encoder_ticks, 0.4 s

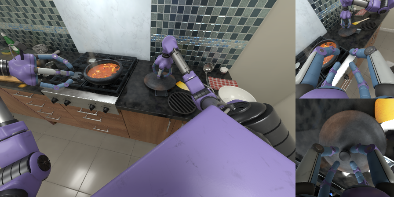R joints 32 41 83 88 -134 -78, 630 -558 65, 19 -2 -98, -53 84 -12, 57, tips 0 -38 179, 39 0 179, 0 38 179, -38 0 179. L joints 50 0 82 120 -140 120, 670 29 288, 2 -86 -50, -87 -26 41, 49, tips 0 35 179, 35 0 179, 0 -34 179, -35 0 179. Camera 84 -44 604, 54 -37 -76, -57 -82 0
2408,2513,2997,3050,523,1159,57,0,-38,179,39,0,179,0,38,179,-38,0,179,2619,2051,2976,3414,456,3418,49,0,35,179,35,0,179,0,-34,179,-35,0,179

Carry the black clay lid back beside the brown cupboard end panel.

2394,2509,2992,3025,555,1135,57,0,-38,179,39,0,180,0,39,179,-39,0,179,2619,2051,2976,3414,456,3418,50,0,35,179,35,0,179,0,-35,179,-35,0,179
